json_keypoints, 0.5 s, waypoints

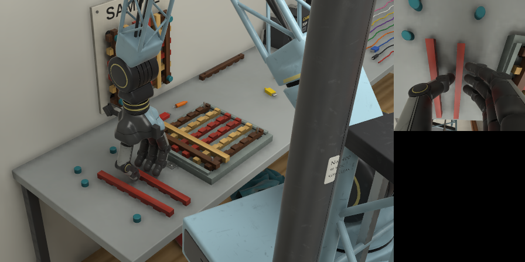R 584 137 871, 2 -3 -100, 40 -91 4, 20, tips 0 -22 176, 30 21 178, 0 21 179, -30 21 178. Camera -377 513 1676, 73 -40 -56, -47 -88 2
{"arm": {"points": [582.3, 141.4, 991.1, 576.1, 155.6, 870.5, 592.2, 119.3, 871.9], "thumb": [0.0, -22.1, 175.9], "index": [30.3, 20.7, 178.3], "middle": [0.0, 20.9, 178.6], "ring": [-30.3, 20.5, 177.8]}}

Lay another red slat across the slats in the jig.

{"arm": {"points": [580.9, 141.7, 985.1, 577.5, 153.0, 864.5, 590.9, 121.8, 865.9], "thumb": [0.0, -18.1, 175.9], "index": [30.3, 16.7, 178.3], "middle": [0.0, 15.9, 177.6], "ring": [-30.3, 17.5, 177.8]}}
